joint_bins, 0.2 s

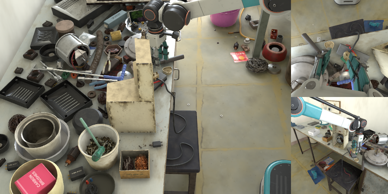R joints 12 63 116 0 94 3, 818 -160 108, -7 2 -100, 26 97 0, 61. Torso joints 92. Camera 526 963 1114, 21 -65 -73, -96 -26 -5

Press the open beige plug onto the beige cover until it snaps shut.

125 132 122 131 129 159 134 128
